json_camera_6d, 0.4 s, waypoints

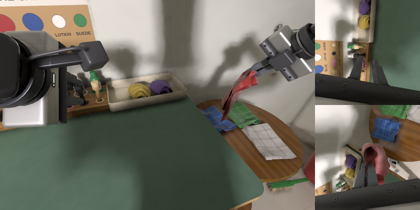R 265 -89 434, -34 29 89, 61 79 -2, 4. L -156 -24 292, -5 5 100, 3 100 -5, 24. Base. Head -10 37. Camera 1134, 0 -80 -60
{"right": {"position": [0.265, -0.089, 0.434], "rotation": [0.711, -0.544, 0.446, 0.614, 0.789, -0.017], "gripper": 0.004}, "left": {"position": [-0.156, -0.024, 0.292], "rotation": [0.998, -0.031, 0.047, 0.034, 0.998, -0.051], "gripper": 0.024}, "base": [0.000, 0.000, 0.000], "head": [-0.173, 0.647]}

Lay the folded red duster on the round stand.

{"right": {"position": [0.288, -0.041, 0.543], "rotation": [0.951, -0.289, 0.113, 0.305, 0.936, -0.174], "gripper": 0.004}, "left": {"position": [-0.156, -0.024, 0.292], "rotation": [0.998, -0.031, 0.047, 0.034, 0.998, -0.051], "gripper": 0.024}, "base": [0.000, 0.000, 0.000], "head": [-0.173, 0.646]}
